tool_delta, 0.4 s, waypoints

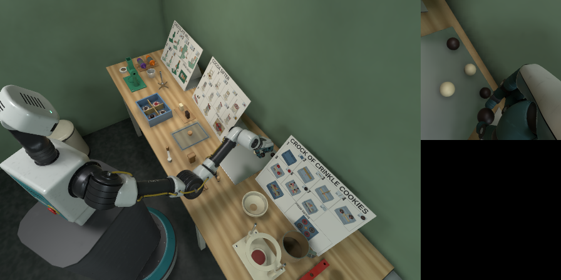R 265 992 662, 21 97 -16, 67 -3 74, 10, tips 15 29 124, 15 63 125, 7 44 68, -10 40 61, -21 40 55. Base. Camera 1072, 0 80 60, 100 0 0

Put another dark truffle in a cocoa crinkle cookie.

R569477426500500496490t501507498i501494498m500501498r500501499l500500499 B500500500
